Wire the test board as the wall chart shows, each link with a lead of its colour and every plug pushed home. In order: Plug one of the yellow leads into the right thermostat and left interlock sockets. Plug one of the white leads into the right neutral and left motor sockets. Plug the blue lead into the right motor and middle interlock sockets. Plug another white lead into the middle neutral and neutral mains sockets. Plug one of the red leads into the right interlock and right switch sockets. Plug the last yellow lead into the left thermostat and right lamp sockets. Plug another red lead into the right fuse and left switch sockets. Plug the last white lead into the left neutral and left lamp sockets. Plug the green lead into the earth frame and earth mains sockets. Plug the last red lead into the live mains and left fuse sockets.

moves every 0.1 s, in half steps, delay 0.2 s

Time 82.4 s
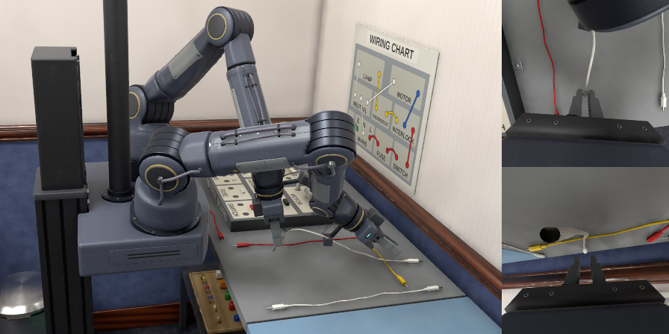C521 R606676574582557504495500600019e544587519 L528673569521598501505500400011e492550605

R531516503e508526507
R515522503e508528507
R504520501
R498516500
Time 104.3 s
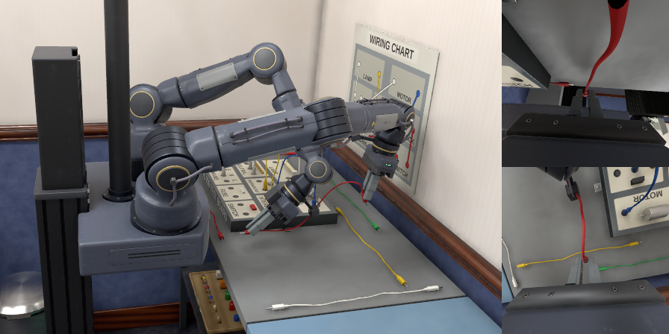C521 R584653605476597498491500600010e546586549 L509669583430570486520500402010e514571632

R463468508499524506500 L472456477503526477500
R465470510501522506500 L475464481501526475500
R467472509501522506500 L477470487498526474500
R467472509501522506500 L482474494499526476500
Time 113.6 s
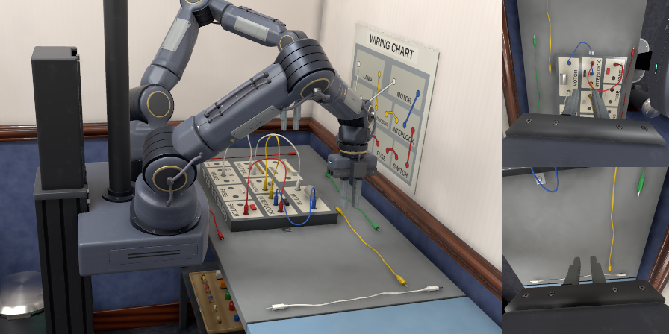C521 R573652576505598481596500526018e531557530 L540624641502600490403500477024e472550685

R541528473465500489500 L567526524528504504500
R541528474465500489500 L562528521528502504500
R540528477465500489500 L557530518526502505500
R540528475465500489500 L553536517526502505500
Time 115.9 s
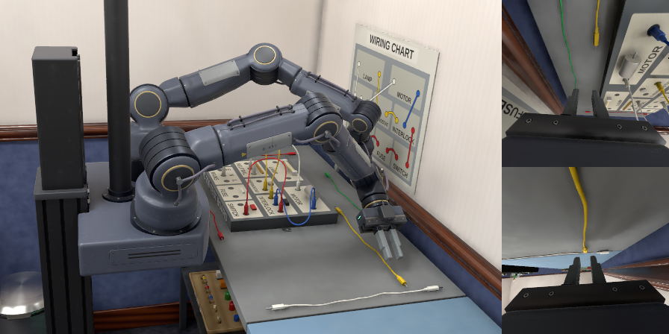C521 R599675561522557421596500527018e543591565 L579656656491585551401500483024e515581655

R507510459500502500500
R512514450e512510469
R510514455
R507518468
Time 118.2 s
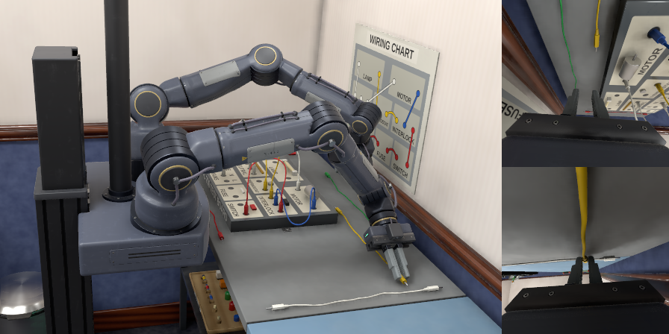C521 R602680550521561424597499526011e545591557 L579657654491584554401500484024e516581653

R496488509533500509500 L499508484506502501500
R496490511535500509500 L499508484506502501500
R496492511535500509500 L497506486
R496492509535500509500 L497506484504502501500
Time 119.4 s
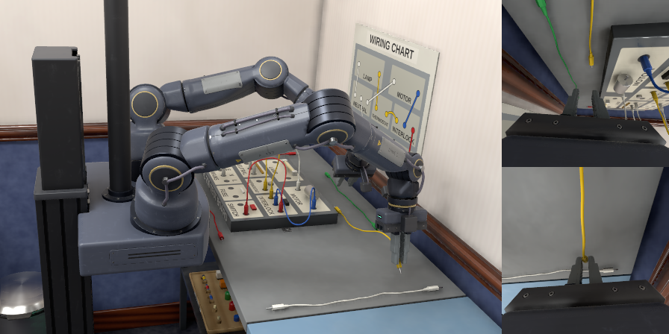C521 R600675557503599487597500526011e542578523 L579663643493575566401500489024e520588640

R496492511535500509500 L497518466513504501500
R496492509530500508500 L495524460515506501500
R495494507524500507500 L494530454518506500500
R495494505517500504500 L496534462516506500500
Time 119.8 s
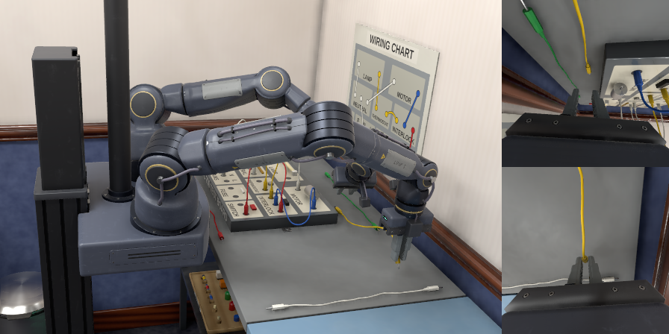C521 R599673559497599512597500526011e541582513 L578668635495568573400500493024e521593630

L498536480508504500500
L497526495
R497498503500500500500 L496512501500500500500
hold
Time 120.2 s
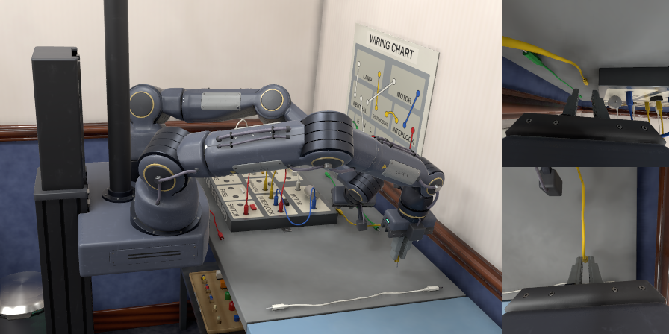C521 R599673559495598520597500526011e541584510 L578675630497562578400500496024e522602622

L498498500
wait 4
R498498502
hold
R497498503
hold
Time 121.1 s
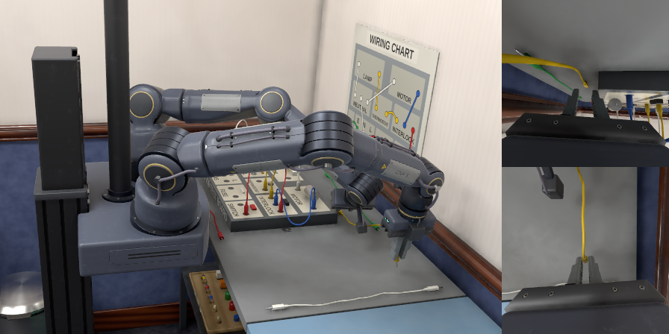C521 R599673559495598520597500526011e541584510 L578675630497562578400500496024e522602622

hold
hold
L497504523e503504522
L495510544
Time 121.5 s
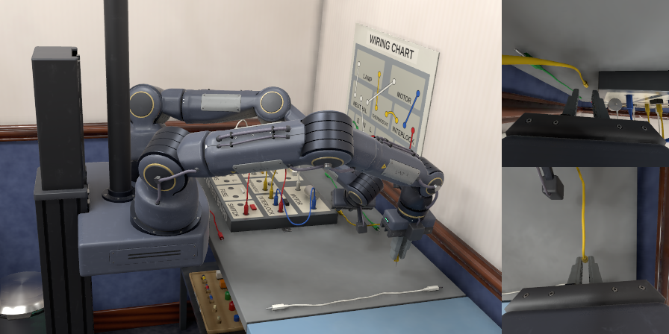C521 R599673559495598520597500526011e541584510 L578675630497562578400500496024e522602622

L495514552500500500500
L496514548
L497518533
L496522517
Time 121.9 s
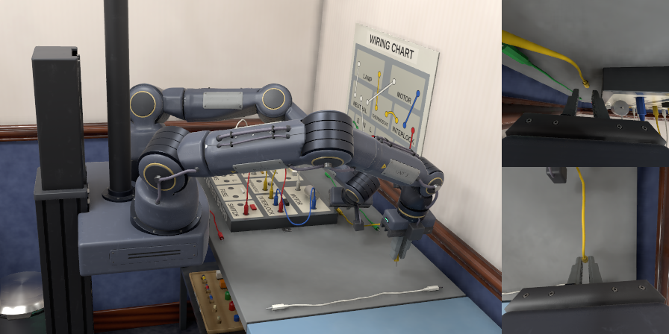C521 R599673560495598520597500526011e541584510 L578678640497562579400500496024e523601629

L495522505
L498516502
L496514501
L496510501
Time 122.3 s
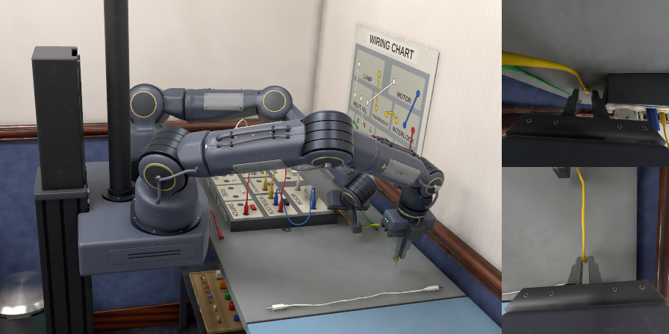C521 R599673559495598520597500526011e541583510 L578682642497562579400500496024e523604630

L494506499
L494504499500502500476
hold
hold
hold
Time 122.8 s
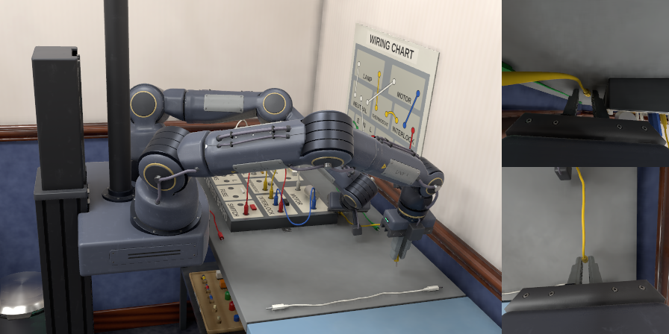C521 R599673559495598520597500526011e541584510 L578683642497562579400500496023e523605630

L494506501500500500500
hold
R495494507500502500500 L496498501
R491488514500504500500 L496482501
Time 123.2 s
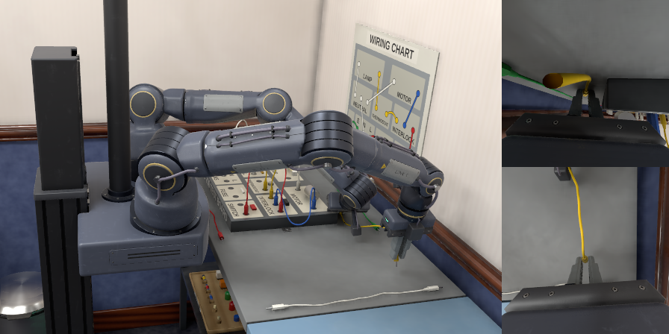C521 R599673559495598520597500526011e541584510 L578683642497561579400500496011e523605629

R478474531502508500500 L497464505498500500500
R465460553504512501500e491472506 L500454508494498499500
R456450569504516501500e488464511 L501452514487498499500
R451444576504518501500 L502448520483496498500
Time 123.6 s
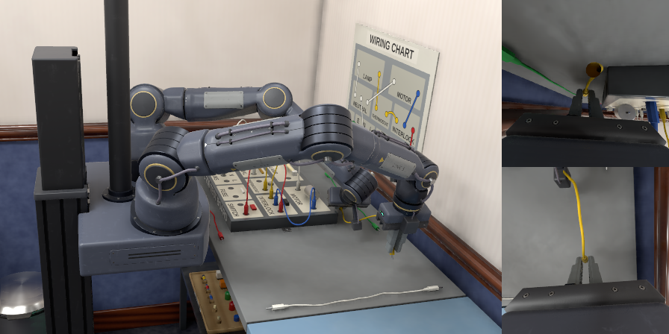C521 R595668566496597522598500520011e539579510 L578677643496563578400500495011e522599632

R448442579506520501500 L500446527477496499500
R446442580506520501500 L499446531473496500500e484452567
R446440581506520501500 L498446535471494498500
R448442579506520501500 L494448536471494496500
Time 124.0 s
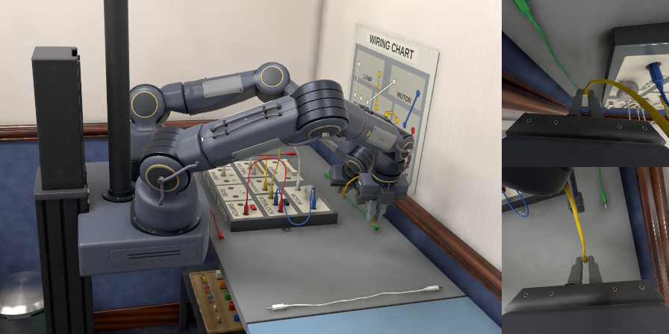C521 R584656583499596526600499505011e535568515 L579666648495575566400500493011e520587644

R445442578506520501500 L489450535469494497500
R444442580508520500500 L485448534467494497500
R444444580508520500500 L479450535469494497500
R443444578508520500500 L477448536468496495500
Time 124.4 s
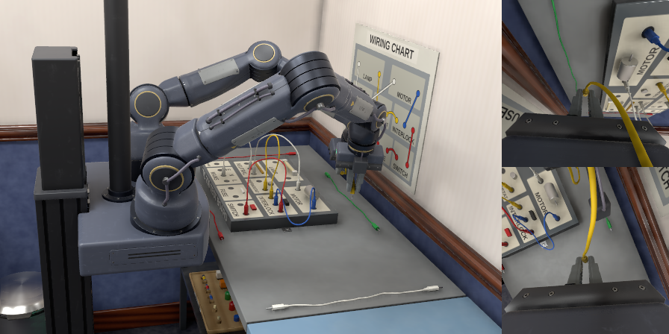C521 R573643601504595531599500490011e530557522 L577655655494588547401500488011e513577659

R442442578508520498500e478466538 L473448535468496495500
R442446578508520498500e476470540 L473450535468496495500
R442450578508520498500e475472546 L475452536469496497500
R442452580508520498500 L476452540469494497500
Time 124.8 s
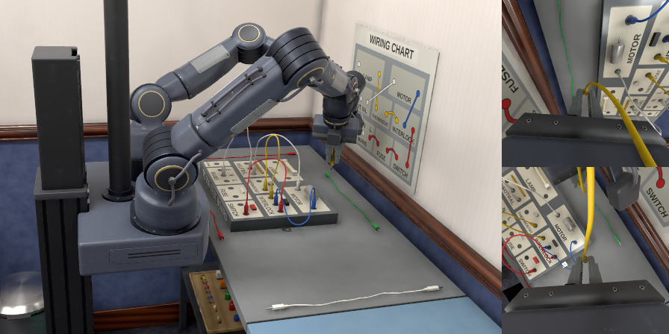C521 R560631618509593535597500475011e524549530 L572644663497597524401501485011e501568674

R440458579507520496500 L478452540468494495500
R438462581509520496500 L478452542468496493500e454500553
R436466582509520496500 L478454542468496493500
R436472582509520496500 L476458540466494493500
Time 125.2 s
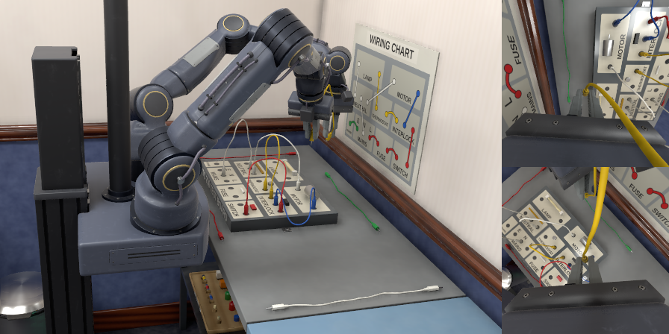C521 R547622636517591539592500460011e517543542 L567633672500600500402500482011e490566686

R436482580511520495500 L471462537466496493500
R435492578511522495500 L464468531464496494500
R440504573509522494500 L456482522464496494500
R441516568507520494500 L444494516463496492500
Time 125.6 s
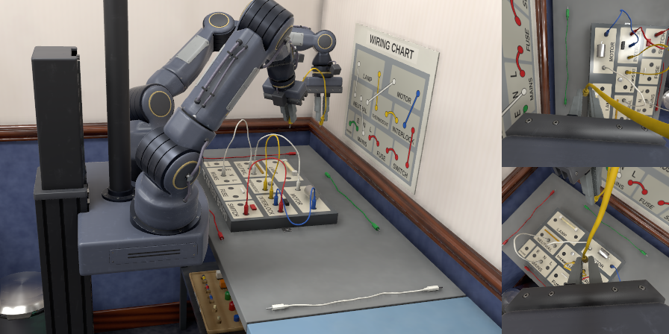C521 R534618654526587542584500446011e508539557 L561625681506596474402500478011e479567696

R447538559507518494500e464512578 L441518509467496491500
R454566551507518494500e465522582 L441544501470496492500
R467584538505514497500 L450568497474496493500
R477598526506510499500 L460586496481498496500
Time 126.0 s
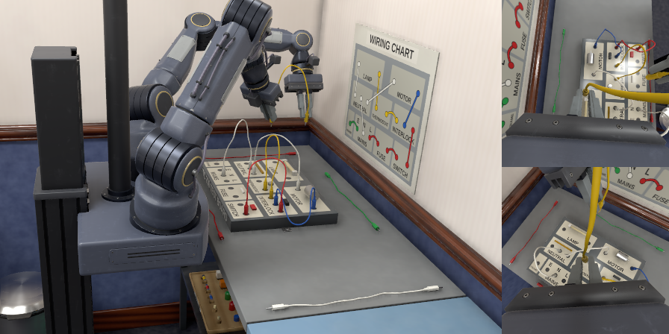C521 R522627668536584541576499434011e499541574 L549629683513586451403500475011e464570706

R485604514504508499500 L472596496487500497500
R489606506 L483600496493500497500e491562526
R493598504502502498500 L487596497
R494588501 L493586497498500500500
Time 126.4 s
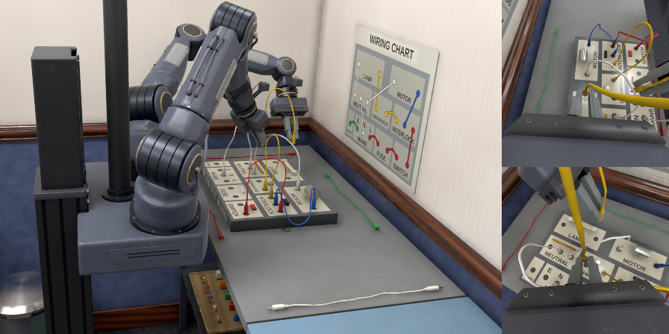C521 R519650673540582541572500430011e493549590 L543650683516579441403500474011e458582712

R495572497 L495570497
R497552497 L498552498
R499528496 L500528498
R500510498 L500510498
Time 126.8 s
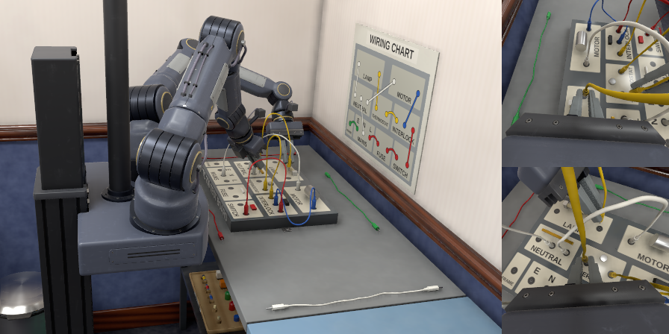C521 R518666673540582541571500430011e487557600 L542666683516579440403500474011e460591715

L500500498
hold
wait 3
R499498496 L499496496
R501498494
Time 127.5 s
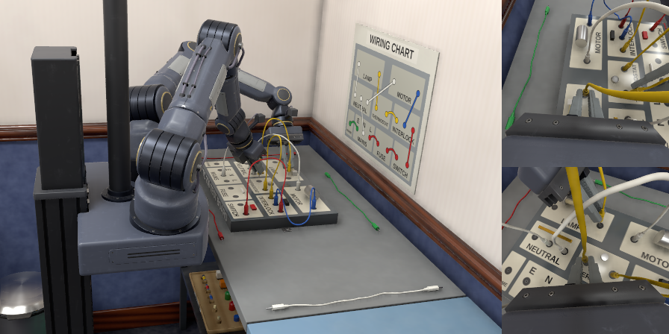C521 R518668673540582541571500430011e486558601 L542668683516579440403500474011e460592715

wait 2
R498498498
R498500498
R498506498 L499504496502500498500
R497512497 L499510496
